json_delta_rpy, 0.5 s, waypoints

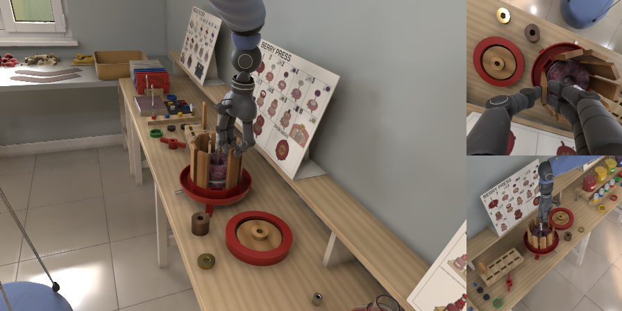R 780 -329 985, -2 3 -100, -15 99 3, 7, tips 0 -15 176, 15 14 178, -15 14 178. Base. Camera 306 -1027 1452, 48 72 -50, 85 -52 8

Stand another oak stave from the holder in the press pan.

{"arm": {"position": {"x": 0.0, "y": 0.0, "z": -18.0}, "rotation": {"roll": 0.0, "pitch": -0.1, "yaw": 0.0}, "grip": 0.00, "thumb": {"thumb_x": 0.0, "thumb_y": 13.5, "thumb_z": -5.7}, "index": {"index_x": 0.0, "index_y": -10.9, "index_z": -4.0}, "middle": {"middle_x": 0.0, "middle_y": -10.7, "middle_z": -4.0}}}
